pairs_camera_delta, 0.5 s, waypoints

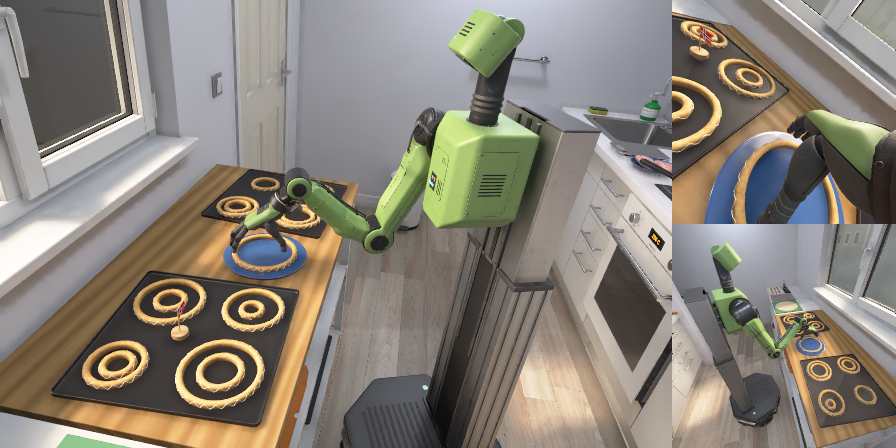R -212 71 1266, -5 88 48, -100 -1 -9, 96, tips 15 -20 118, 21 115 119, 4 115 120, -13 115 117. Base. Camera 758, 7 -87 -49

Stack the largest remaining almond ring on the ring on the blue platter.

position x=+0 y=+1 z=-1 thumb thumb_x=+0 thumb_y=+0 thumb_z=+0 index index_x=+0 index_y=-1 index_z=+0 middle middle_x=+0 middle_y=+0 middle_z=+0 ring ring_x=+0 ring_y=+0 ring_z=+0 | base forward=+0 left=+0 turn_left=+15.3
